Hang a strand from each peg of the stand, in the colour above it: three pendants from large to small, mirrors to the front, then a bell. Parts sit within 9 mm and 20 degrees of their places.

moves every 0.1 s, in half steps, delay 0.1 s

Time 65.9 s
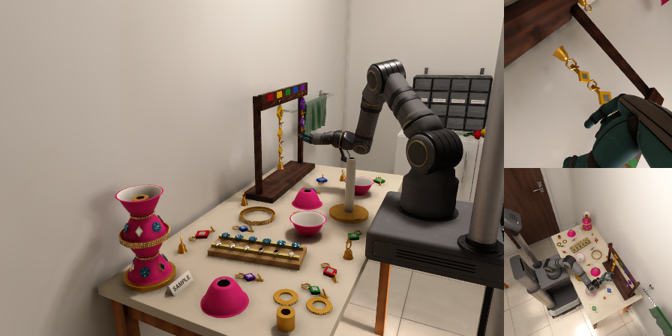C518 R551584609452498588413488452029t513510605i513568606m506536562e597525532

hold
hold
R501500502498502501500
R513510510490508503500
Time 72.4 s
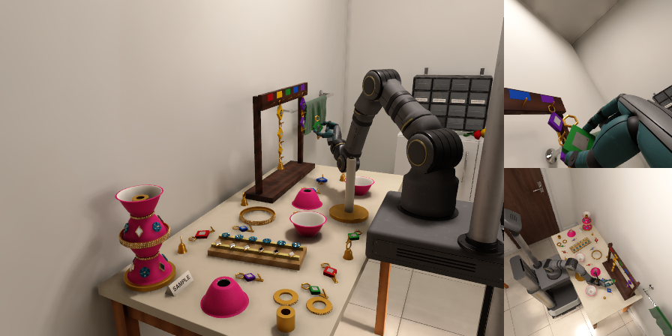C518 R562575614425485564560444557019t514516605i512559605m506538553e595531536

R404404482536432518500
R413422490528442514500
R428444497521454512500
R453468500512472506500
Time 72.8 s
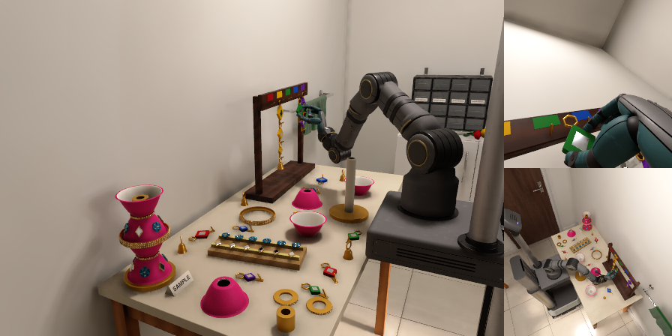C518 R543558610409465522540436566019t514516605i512559605m506538553e593534537

hold
Rt500508499i501492499
Rt500505499i501495499m500500501
Rt500506499m500500502
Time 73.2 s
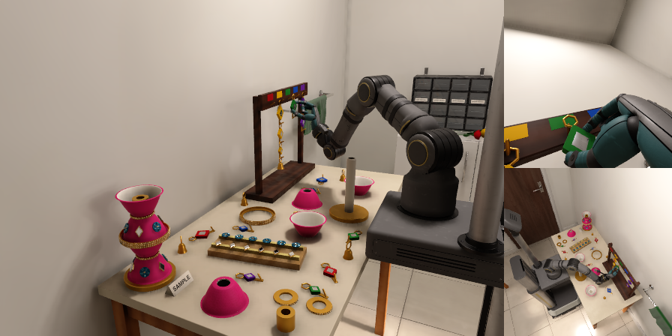C518 R541556610408464516537435567020t514516605i512559606m506538553e592535538

hold
Rm500500502
hold
R501500502
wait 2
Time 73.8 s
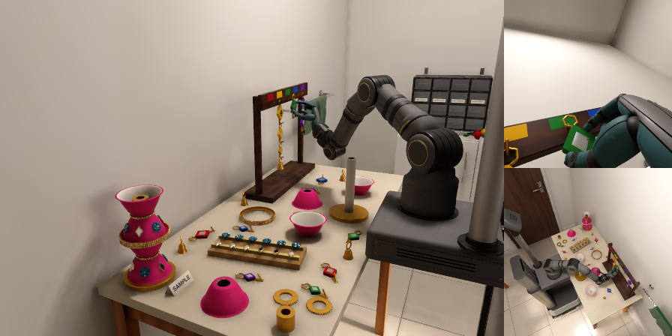C518 R541556610408464516537435567020t514516605i512559605m506537555e592535538

hold
R492498503505498504500
R485500506508496504500
R477506510508496504500
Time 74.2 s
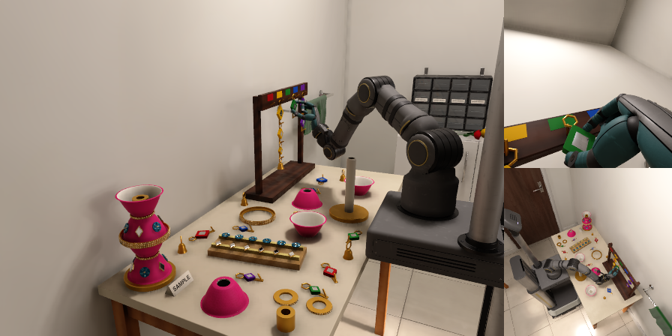C518 R540556611409462514537434565020t514516605i512559605m506537555e592537539

R476512511
R480514510
R488512507
R495508504
